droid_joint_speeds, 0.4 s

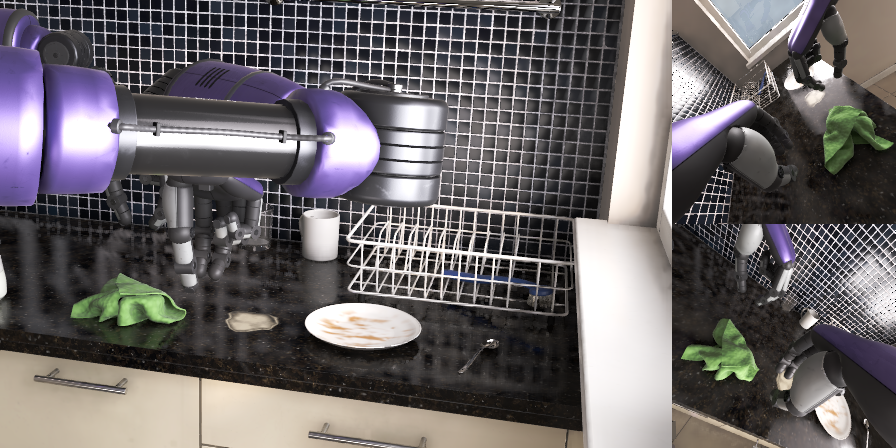R joints 87 9 -94 110 -130 71 -113, 580 184 108, -1 0 -100, 76 65 -1, 39, tips 27 49 217, 41 115 220, 11 115 219, -17 70 115, -37 69 104. L joints 68 87 -72 126 85 -49 1, 587 474 132, 0 0 -100, -78 62 0, 38, tips 26 -50 217, 41 -114 219, 11 -114 219, -17 -70 116, -38 -69 104. Torso joints 506. Camera -12 -1170 614, 52 81 -27, 85 -53 4

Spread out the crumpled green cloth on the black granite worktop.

[0.00, -0.25, -0.02, -0.03, -0.02, 0.04, 0.05, 0.82, 0.000, 0.001, 0.002, 0.000, -0.006, 0.002, -0.003, -0.002, 0.001, 0.000, 0.002, 0.003, 0.001, -0.001, 0.002, -0.04, -0.06, 0.03, -0.24, 0.62, -0.10, -1.04, 0.76, 0.000, 0.000, 0.000, 0.000, 0.000, 0.000, 0.000, 0.000, 0.000, 0.000, 0.000, 0.000, 0.000, 0.000, 0.000, 0.000]
